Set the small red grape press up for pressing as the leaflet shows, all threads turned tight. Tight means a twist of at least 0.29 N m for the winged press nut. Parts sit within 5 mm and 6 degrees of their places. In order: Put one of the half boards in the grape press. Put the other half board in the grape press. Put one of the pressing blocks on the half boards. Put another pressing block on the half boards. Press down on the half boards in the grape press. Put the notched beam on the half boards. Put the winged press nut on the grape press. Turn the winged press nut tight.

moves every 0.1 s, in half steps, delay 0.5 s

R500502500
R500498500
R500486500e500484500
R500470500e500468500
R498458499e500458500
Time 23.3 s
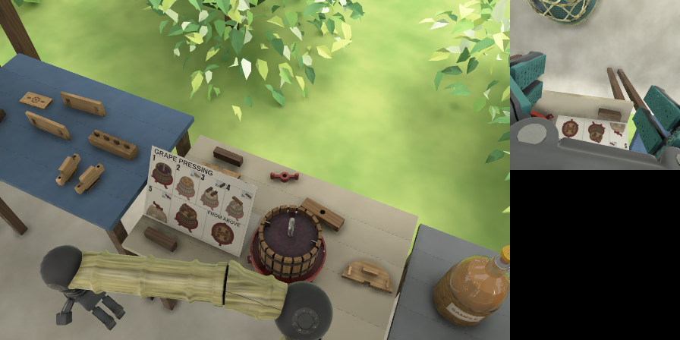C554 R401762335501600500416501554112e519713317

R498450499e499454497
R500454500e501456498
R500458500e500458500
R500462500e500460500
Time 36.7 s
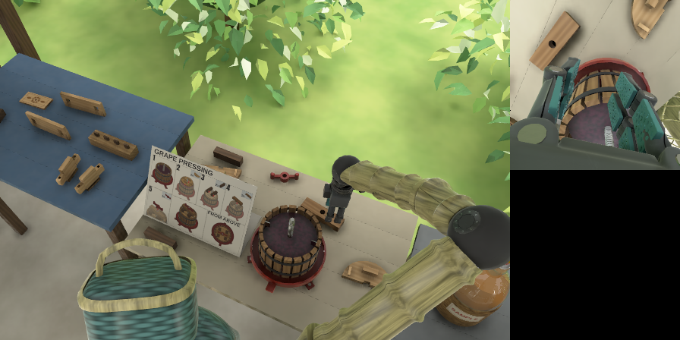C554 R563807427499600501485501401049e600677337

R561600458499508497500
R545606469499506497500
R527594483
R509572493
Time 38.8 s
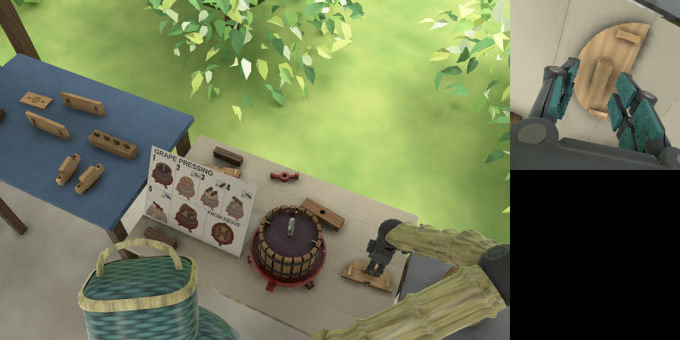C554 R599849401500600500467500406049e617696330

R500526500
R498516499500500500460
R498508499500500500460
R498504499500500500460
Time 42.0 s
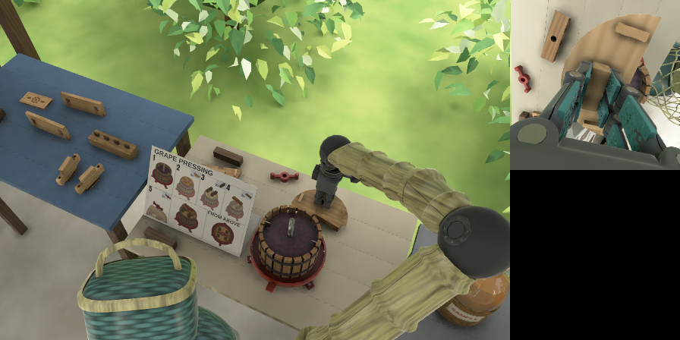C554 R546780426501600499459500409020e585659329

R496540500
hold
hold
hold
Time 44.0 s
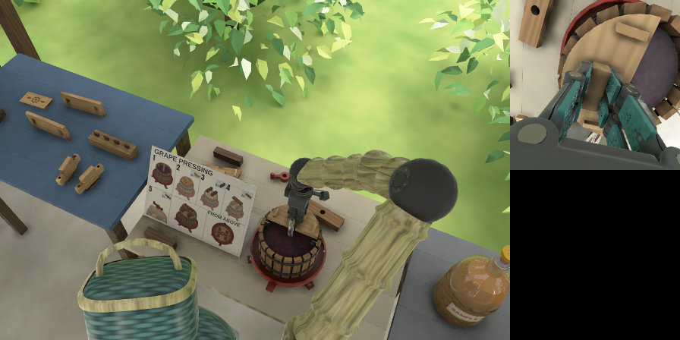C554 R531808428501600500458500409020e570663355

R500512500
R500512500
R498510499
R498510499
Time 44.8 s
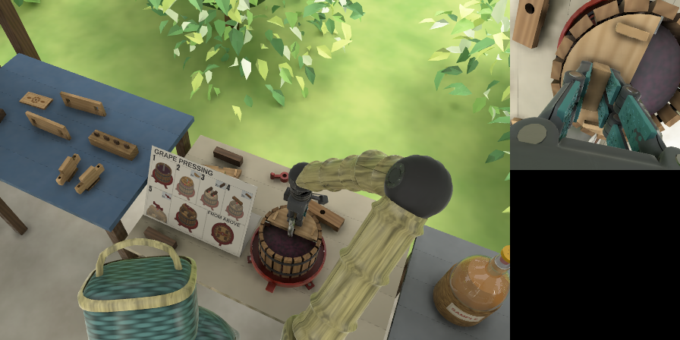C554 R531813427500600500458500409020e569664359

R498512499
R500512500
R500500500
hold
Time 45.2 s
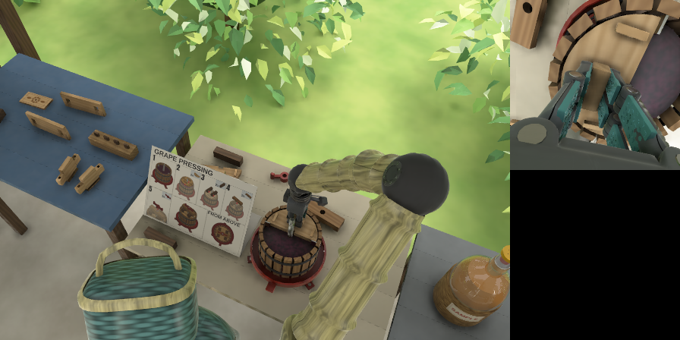C554 R531816427500600500458500409020e568665360

hold
hold
hold
hold
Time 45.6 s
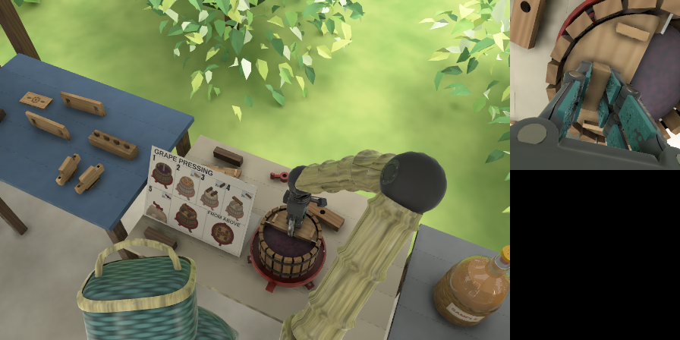C554 R530817427500600500458500409020e568665361

R500502500500500500510
R500502500500500500509
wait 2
R498500499
R498476499
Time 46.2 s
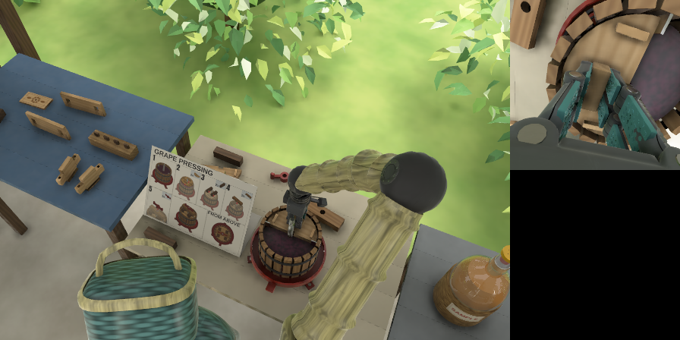C554 R531817427500600500458500409020e568665361

R498446499500498500500
R491416507500488500500
R481398518500474500500
R464404539498452499500
R444422561498430499500
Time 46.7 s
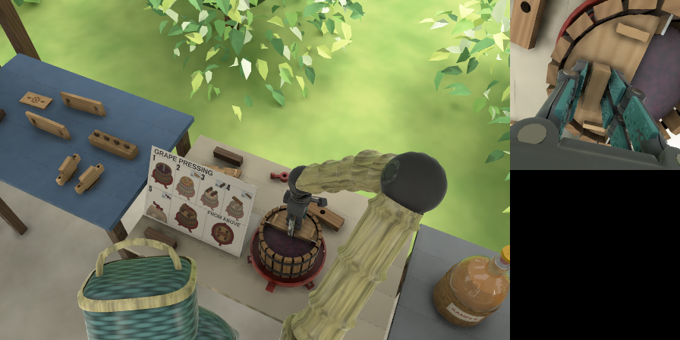C554 R531817427500600500458500409029e568665361

R431456577500416500500
R425486581500408500500
R425510581500404500500
R425524581502404501519
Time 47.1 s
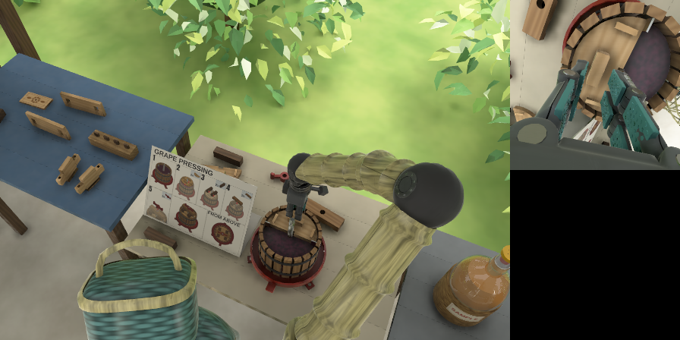C554 R529800429500600500467501406029e572661351

R425536579502404501500
R426544577502404501500
R429550576502404501500
R430554573502404501500
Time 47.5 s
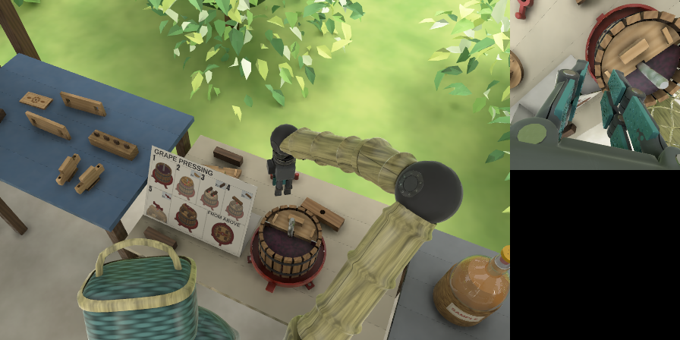C554 R515788444501600500525499403029e574668360

R431558571502404501500
R433562572502404501500
R434566570502404501500
R437568567504404502500e449582563
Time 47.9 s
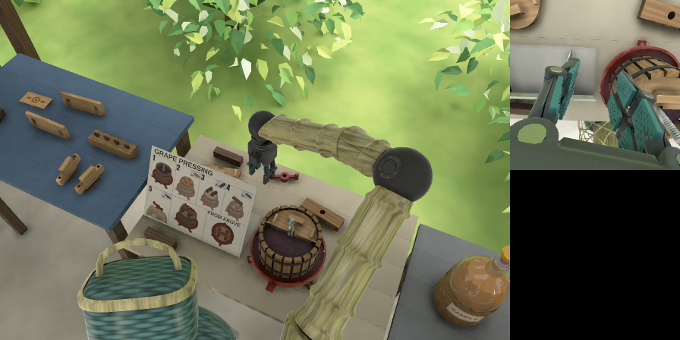C554 R500794461501600500583499444048e570683379

R438572565504404502500
R439574563504404502500
R439582563502406501500
R441588564502412501500
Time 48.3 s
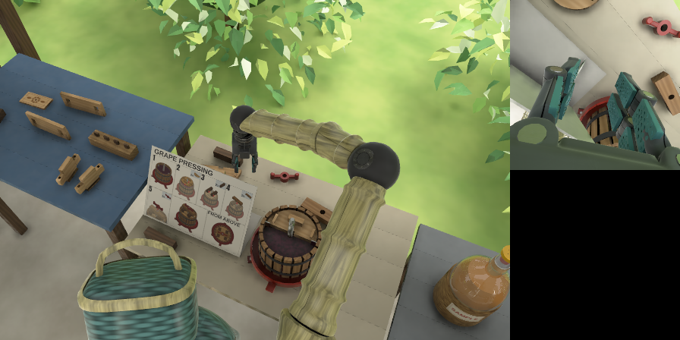C554 R485806476501600499599499513048e561701397

R446594557504432502500
R453598550504452500500
R467586532504472500500
R482572516502488501500
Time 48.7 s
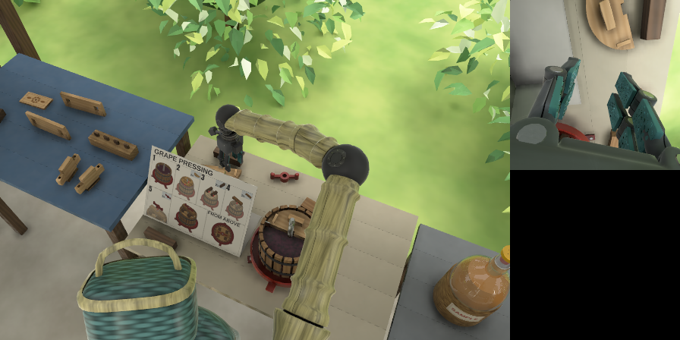C554 R472820491500600499566500575048e550720410

R493544506
hold
hold
hold
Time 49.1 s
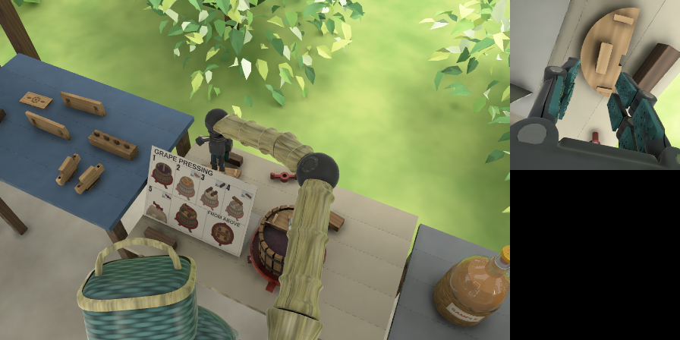C554 R460842504500600499518501598048e533744419

hold
hold
R500502500
R503502499
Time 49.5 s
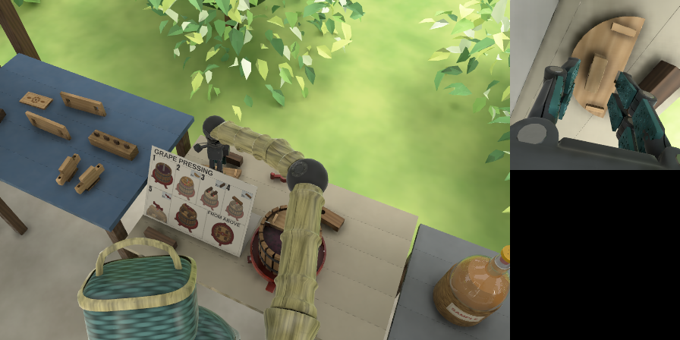C554 R459849505500600499515501599048e532748420

hold
hold
R498502499
hold
R498508499
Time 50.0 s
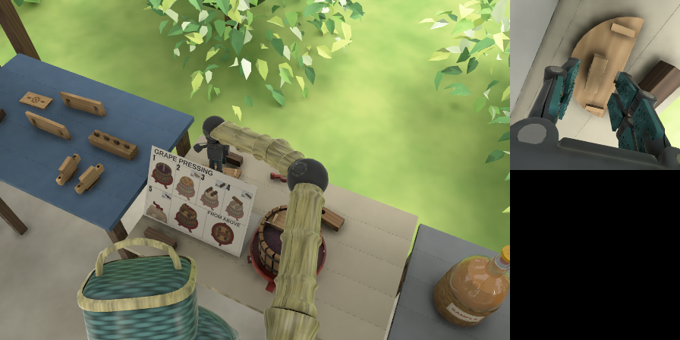C554 R459849505500600500515500599048e532747420

R497522501
R497536501501498498500
R497542501
R496538498
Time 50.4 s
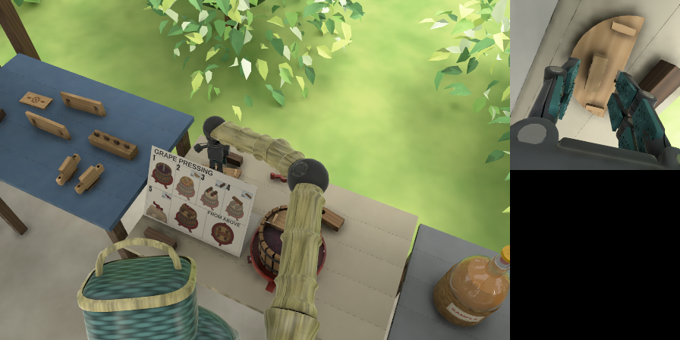C554 R459849505500600500515500599048e532747420

R499528497
R500516500500500500460
R500510500500500500460
R498506499500500500460
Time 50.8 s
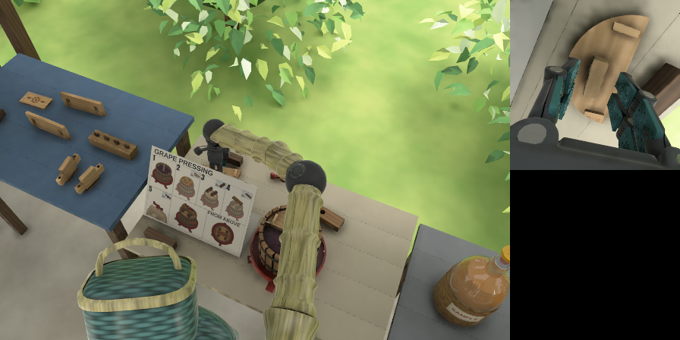C554 R459854506500600500514500599048e531750420

R500504500500500500475
R500502500
hold
hold
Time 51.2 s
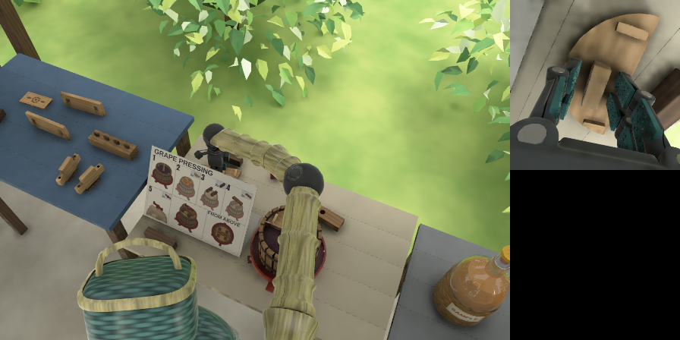C554 R458859505500600500514500599025e529754421

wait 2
R500470500
R501436498
R506400492502502501500e520430493
R508384482e530418486
R514374478500504500500e536414481
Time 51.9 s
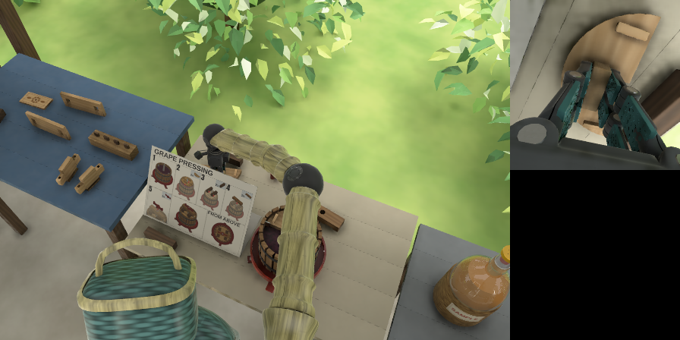C554 R458859505500600500514500599020e529754421

R517378470498506499500e541418476
R523382462497506501500e544420473
R526384454497506501500
R531386448498508499500
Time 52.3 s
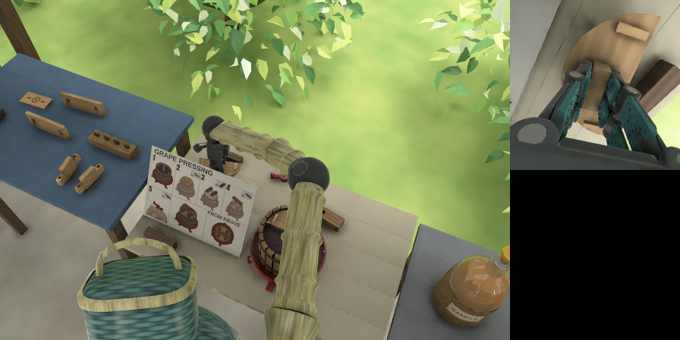C554 R459844504500600501515499599020e532746420

R532388444498508499500
R536392441498506499500
R538396436497506501500
R542402431497508501500
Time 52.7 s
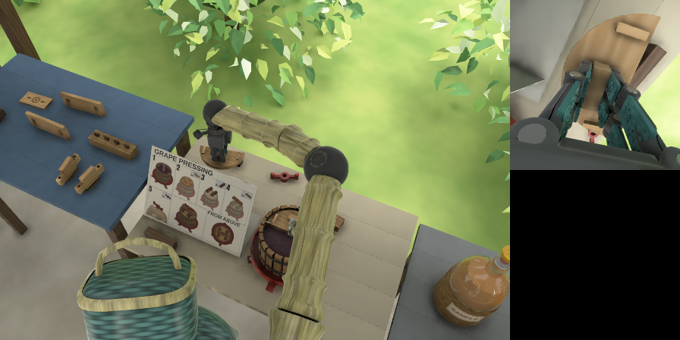C554 R464815496500600501520499598020e544723412

R544404427498508499500
R545408424498508499500
R547414420498508499500
R551420415498508499500
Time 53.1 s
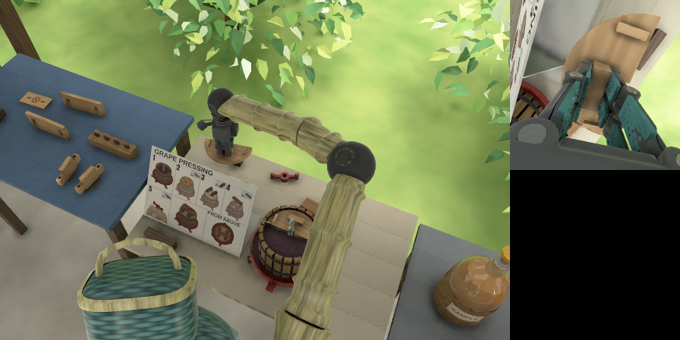C554 R470794485500600501524499597020e553711405

R555426410498506499500
R557434407498506499500
R558442403497508501500
R560456397496508500500
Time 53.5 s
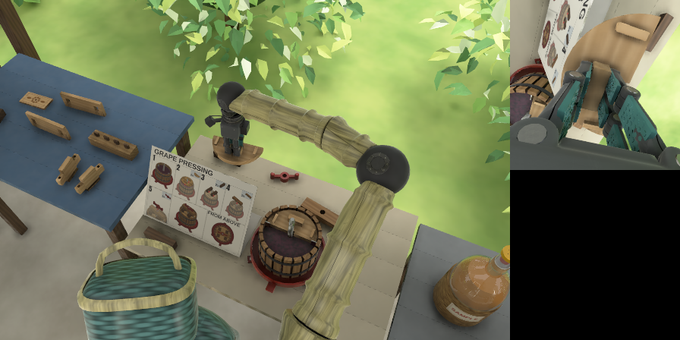C554 R480774469500600501530499595020e567698391

R564470395496508498500
R564490395498506499500
R564512395498504499500
R559542401498504499500
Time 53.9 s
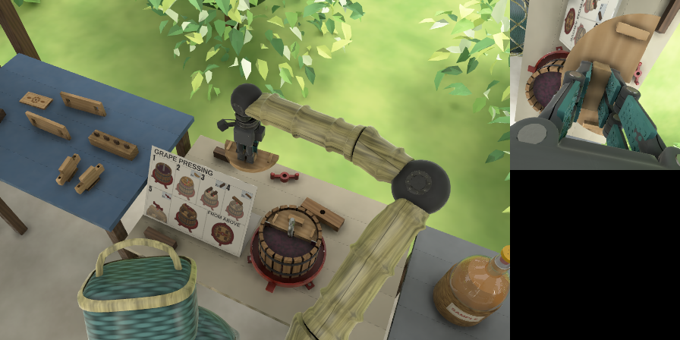C554 R493757447500600502536499593020e586688370

R552566411
R544590427
R535606443
R524618458
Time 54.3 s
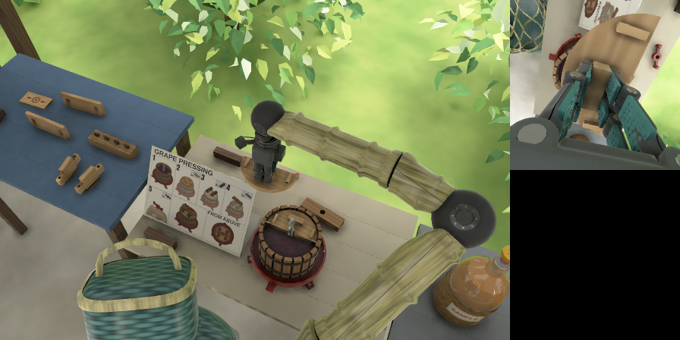C554 R505754427500600501540499592020e598687355

R516620472
R510618482e516550518
R505610487e510546524
R503592493e506536522
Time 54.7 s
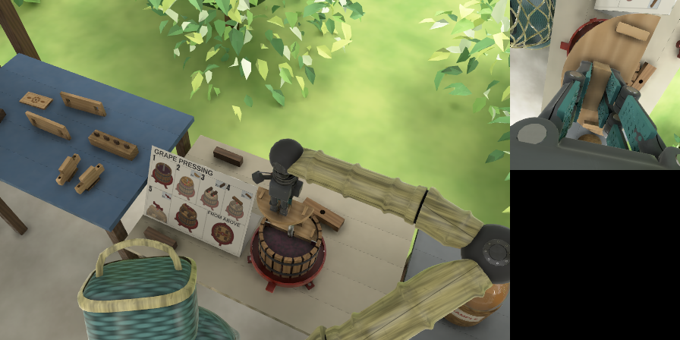C554 R517773408500600501541499591020e615699340

R502566496500502500500
R498534499
R498510499
hold
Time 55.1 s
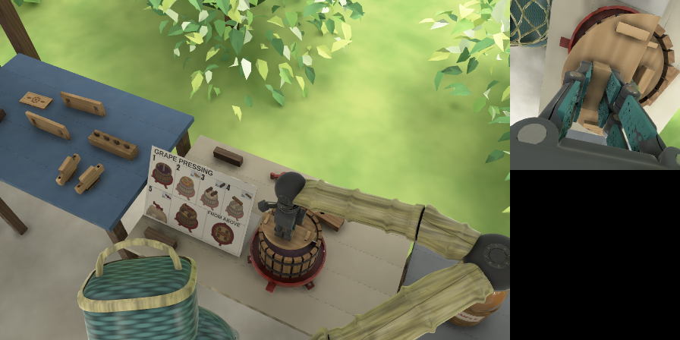C554 R519798403500600500541500591020e618709343

hold
hold
hold
R497500501
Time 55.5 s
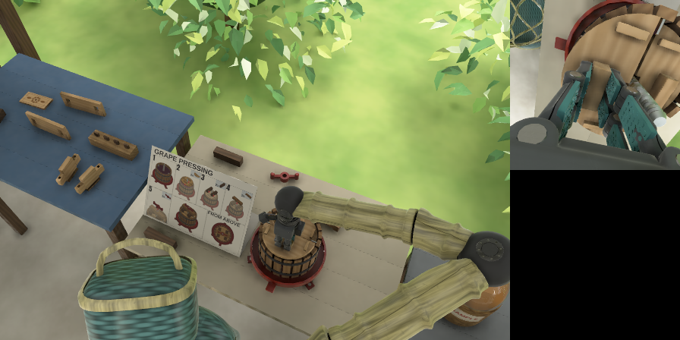C554 R519807403500600500542500591020e619713345

hold
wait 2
R499502502
R500502506
R502504510
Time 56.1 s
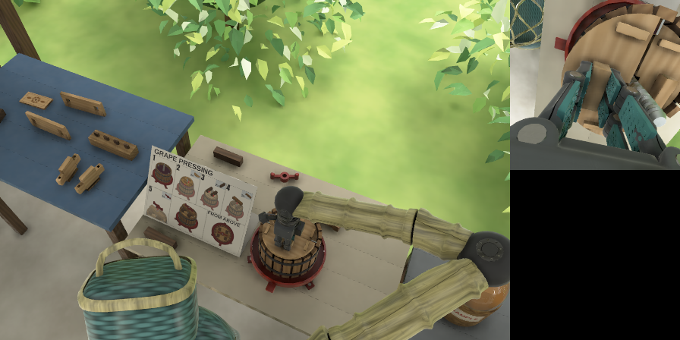C554 R519807403500600500542500591020e618712346

R502506510
R503506508
R503504508
R502504510
R500508506498500499500
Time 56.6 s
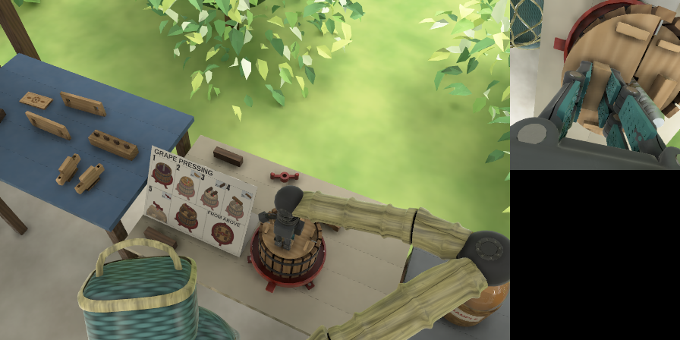C554 R519807403500600500542500591020e618712346

R499510502
R500512500
R498512499
R498512499
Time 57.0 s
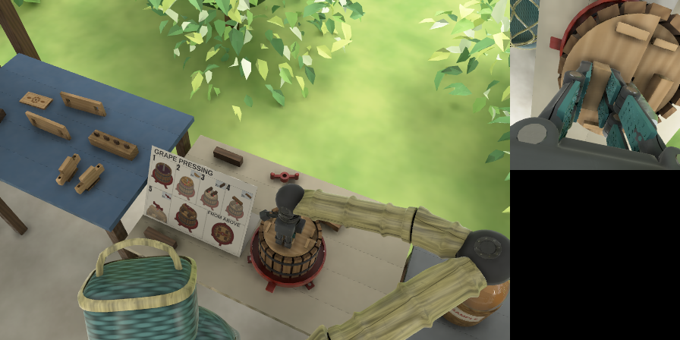C554 R520808405500600500542500591020e618713346

R500510500
R500510500
R498512499
R498512499
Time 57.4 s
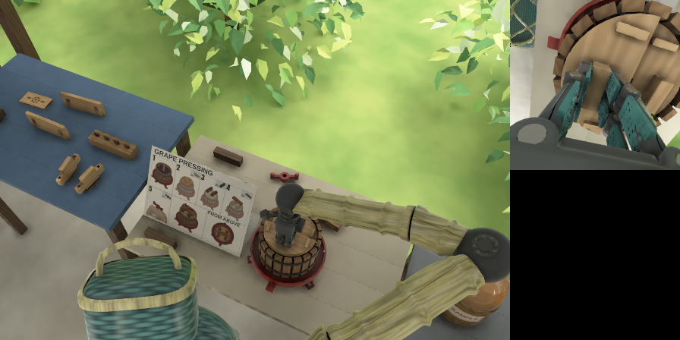C554 R521811406500600499542500591020e618714348

R498512499
R500512500
R500512500
R500512500
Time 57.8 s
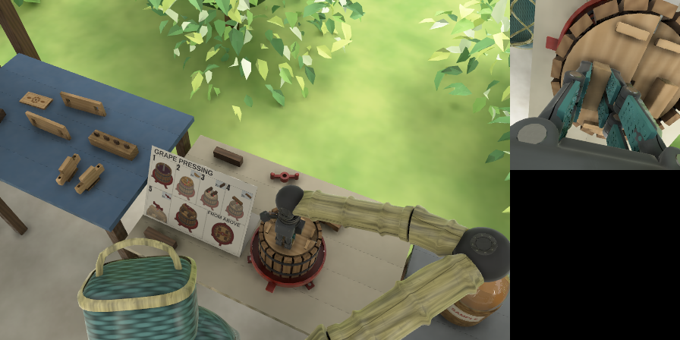C554 R521813406500600499542500591020e618714349

R498512499
R498512499
R498500499
hold
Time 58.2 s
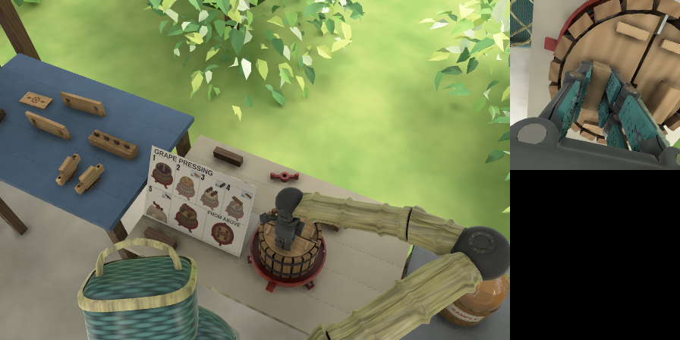C554 R521815406500600499542500591020e617715350

hold
R500500500
hold
hold
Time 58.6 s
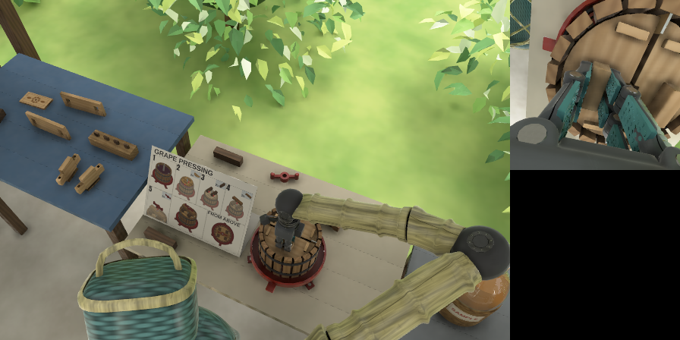C554 R521817406500600500542500591020e617715350

R500502500500500500510
R498502499500500500509
hold
hold
R500500500
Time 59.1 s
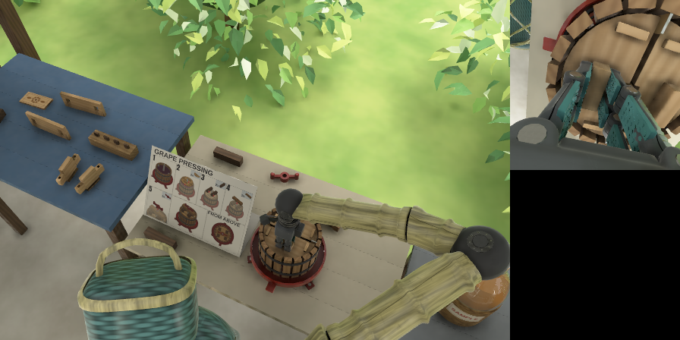C554 R521817406500600499542500591020e617715350

R500478500
R497446501
R479424504
R452416510
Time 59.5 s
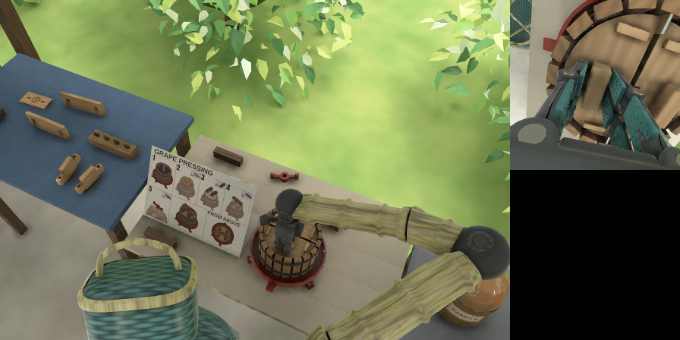C554 R520817406500600499542500591030e617715350

R421436519500500500500
R391466526500502500500e422450582
R377496529e405462603
R375518530499502502500e397472606
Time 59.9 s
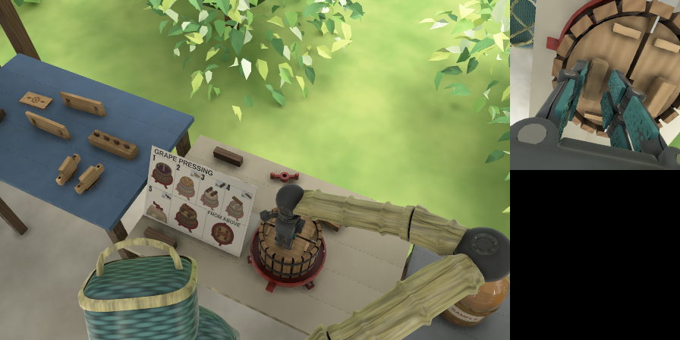C554 R520809406500600500542500591029e617713348

R375532528499504502500e391484604
R378538527499504502531e391496599
R380546528e390506592
R382550528502502501500e390512586
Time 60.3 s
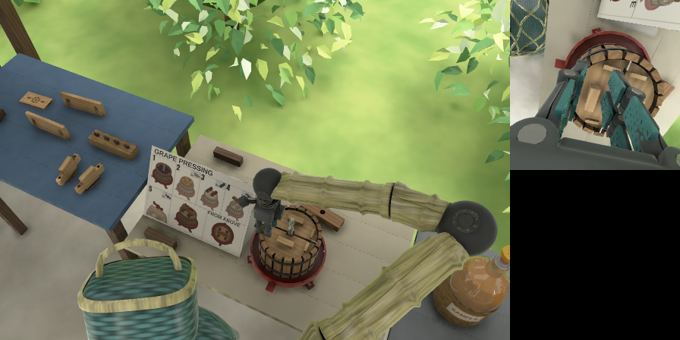C554 R502797411501600500542500591029e606702358

R382554528502504501500
R384556527
R387560526501502503500
R387562526503504503500
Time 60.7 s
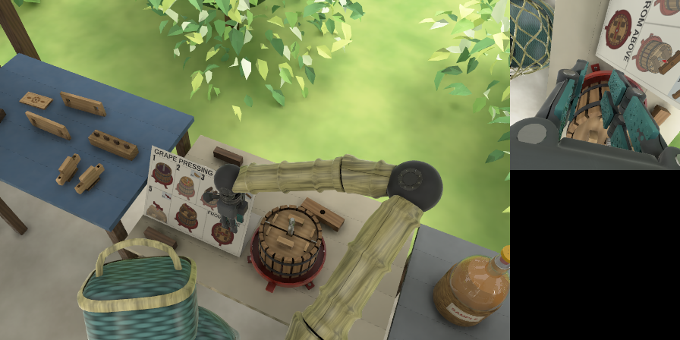C554 R475803417501600499545501590035e582697381

R389564527
R389566527
R389568527
R391570526
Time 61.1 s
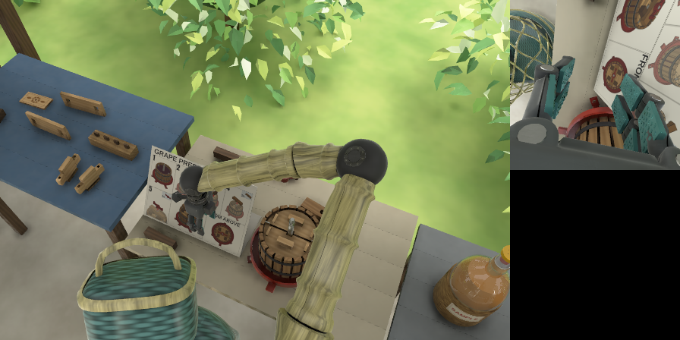C554 R450814424501600499546500589060e557701399

R399574525
R406574523
R428568517
R454560511
